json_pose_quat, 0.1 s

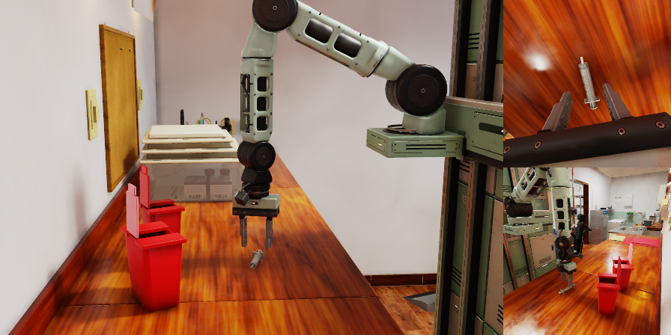R 598 -145 57, 0 0 -100, 97 -25 0, 50. Camera 698 1149 494, -7 -98 -19, -100 7 0
{"arm": {"position": [0.598, -0.145, 0.057], "rotation": [0.000, -0.791, -0.612, 0.001], "gripper": 0.050}}

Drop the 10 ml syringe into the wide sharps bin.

{"arm": {"position": [0.598, -0.145, 0.046]}}
